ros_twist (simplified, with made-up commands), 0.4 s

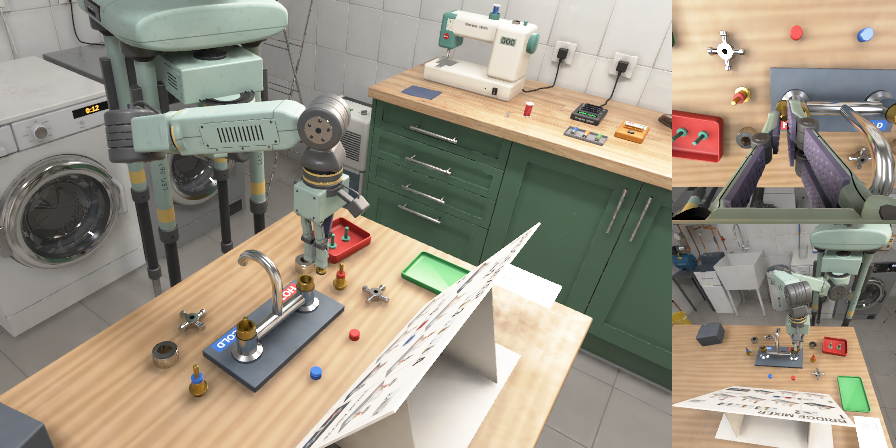R 714 -71 127, 2 0 -100, 31 -95 1, 7. Base. Camera 1291 -498 681, -65 52 -56, 59 80 6

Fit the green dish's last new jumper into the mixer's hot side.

twist: {linear: {x: -0.025, y: -0.054, z: 0.000}, angular: {x: 0.00, y: 0.00, z: 0.00}}
gripper: {position: 0.000}
cmd_vel: {linear: {x: 0.000, y: 0.000}, angular: {z: 0.000}}
